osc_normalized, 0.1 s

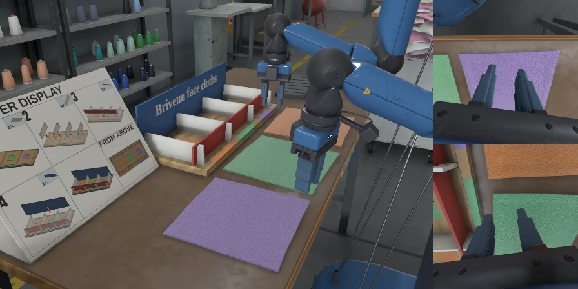R 401 -249 121, 3 6 -100, -94 34 0, 36. L 400 220 129, 6 -5 -100, 64 77 0, 30. Base. Camera 586 867 527, -1 -90 -44, -100 2 -1

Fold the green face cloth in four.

[0.000, 0.000, 0.000, 0.000, 0.000, 0.000, 0.23, 0.000, 0.000, 0.000, 0.000, 0.000, 0.000, 0.35, 0.025, 0.084, -0.088]
